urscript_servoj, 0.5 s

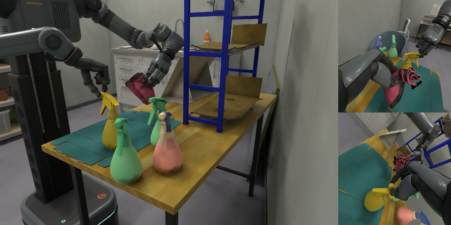R joints 23 52 -44 128 59 -54 -28, 462 -37 202, 25 9 -96, 7 99 11, 2, tips 15 34 123, 25 61 124, 6 44 66, -13 41 58. L joints 21 51 -23 104 97 -67 -2, 508 144 215, -43 -47 -77, -75 67 1, 5, tips 18 -28 124, 24 -50 125, 6 -48 125, -12 -45 120. Torso joints 728. Base. Camera 1148 -534 413, -58 75 -34, 79 61 -1
servoj([0.4039, 0.8993, -0.7742, 2.2395, 1.0257, -0.9354, -0.4835]) # right
rq_move(250) # right
set_thumb([0.015, 0.034, 0.123]) # right
set_index([0.025, 0.061, 0.124]) # right
set_middle([0.006, 0.044, 0.066]) # right
set_ring([-0.013, 0.041, 0.058]) # right
servoj([0.3623, 0.8940, -0.3966, 1.8100, 1.6991, -1.1731, -0.0308]) # left
rq_move(243) # left
set_thumb([0.018, -0.028, 0.124]) # left
set_index([0.024, -0.050, 0.125]) # left
set_middle([0.006, -0.048, 0.125]) # left
set_ring([-0.012, -0.045, 0.120]) # left
set_torso([0.728])
set_base([0.000, 0.000, 0.0000])

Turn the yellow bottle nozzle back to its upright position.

servoj([0.5211, 0.8528, -0.8594, 2.2296, 0.9236, -1.1182, -0.3742]) # right
rq_move(255) # right
set_thumb([0.019, 0.047, 0.118]) # right
set_index([0.024, 0.048, 0.120]) # right
set_middle([0.006, 0.045, 0.063]) # right
set_ring([-0.013, 0.042, 0.056]) # right
servoj([0.3621, 0.8946, -0.3966, 1.8120, 1.6989, -1.1731, -0.0291]) # left
rq_move(255) # left
set_thumb([0.018, -0.045, 0.118]) # left
set_index([0.023, -0.038, 0.120]) # left
set_middle([0.006, -0.042, 0.122]) # left
set_ring([-0.012, -0.044, 0.119]) # left
set_base([0.000, 0.000, -0.0001])
